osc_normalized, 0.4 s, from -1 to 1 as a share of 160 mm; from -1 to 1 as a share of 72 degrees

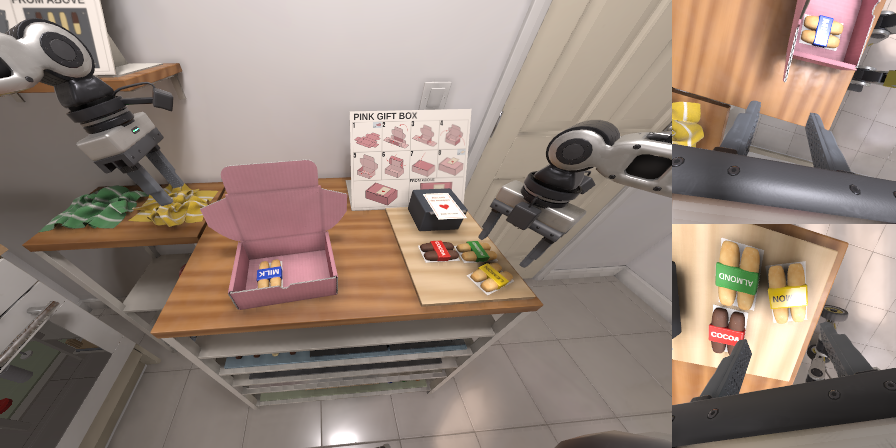R 366 -406 127, 0 2 -100, -93 -37 0, 75. L 529 233 230, -1 -21 -98, -100 1 0, 50. Base. Head -10 42. Camera 122 -15 465, 73 -13 -67, -17 -98 0

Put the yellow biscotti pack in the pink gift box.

[-0.009, -0.028, 0.001, 0.000, 0.003, -0.004, -0.37, 0.000, 0.000, 0.000, 0.000, 0.000, 0.000, 0.09, 0.000, 0.000, 0.000, 0.000, 0.000]
